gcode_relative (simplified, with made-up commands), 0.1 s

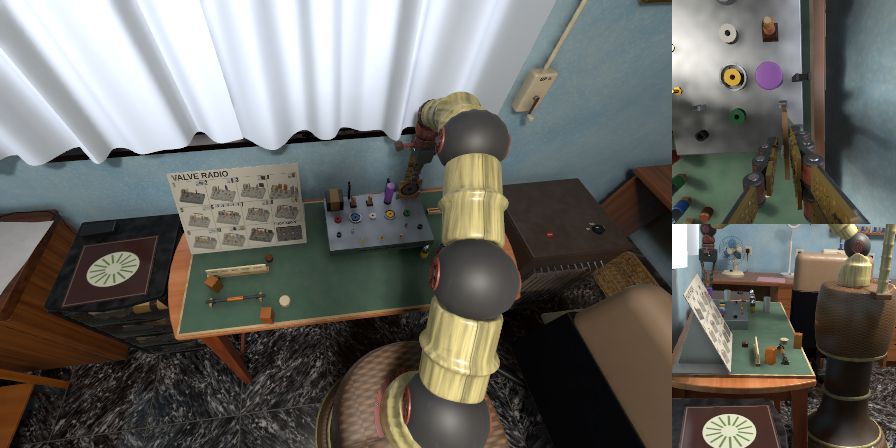R 725 -276 160, 0 0 -100, 99 -11 0, 14. Base. Camera 51 171 959, 56 -13 -82, -23 -97 0

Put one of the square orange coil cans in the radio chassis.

G91 G1 X-0.1 Y0.2 Z2.8
